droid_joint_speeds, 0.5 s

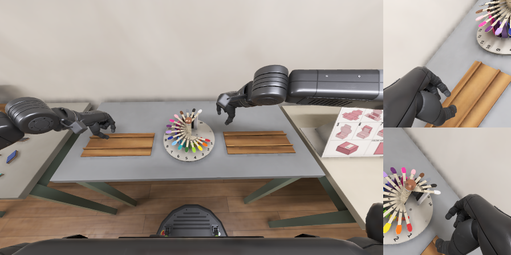R joints 114 49 -107 125 69 -61 63, 435 -125 1032, 1 0 -100, 93 36 1, 27, tips 15 18 124, 15 76 125, 6 43 74, -10 41 66, -21 39 60. L joints 101 88 -103 124 76 -52 21, 401 335 974, 0 0 -100, -94 34 0, 9, tips 15 -30 124, 15 -64 126, 7 -43 74, -10 -40 66, -21 -39 59. Torso joints 306. Base. Head 0 49. Camera 84 0 1392, 64 0 -77, 0 -100 0

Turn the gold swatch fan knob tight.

[0.08, 0.75, -0.12, 0.08, 0.18, 0.11, -0.74, 0.72, 0.000, 0.000, 0.000, 0.000, 0.000, 0.000, 0.000, 0.000, 0.000, 0.000, 0.000, 0.000, 0.000, 0.000, 0.000, 0.00, 0.00, 0.00, 0.00, 0.00, 0.00, 0.00, 0.91, 0.000, 0.000, 0.000, 0.000, 0.000, 0.000, 0.000, 0.000, 0.000, 0.000, 0.000, 0.000, 0.000, 0.000, 0.000, -0.001, 0.000, 0.000, 0.000, 0.00, 0.00]
